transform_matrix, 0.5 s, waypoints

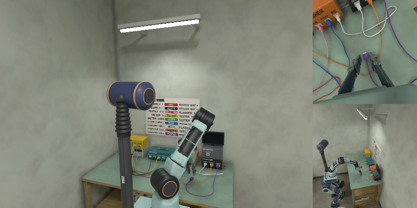R 552 -20 805, 37 -8 -93, -21 -98 0, 29. Base. Camera -753 -282 1510, 92 37 -15, 37 -93 -3
matrix: 0.905 -0.215 0.368 0.552 -0.199 -0.977 -0.081 -0.020 0.376 0.000 -0.926 0.805; gripper: 0.029
base: 0.000 0.000 0.000

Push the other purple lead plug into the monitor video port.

matrix: 0.907 -0.206 0.368 0.552 -0.191 -0.979 -0.077 -0.020 0.376 0.000 -0.927 0.765
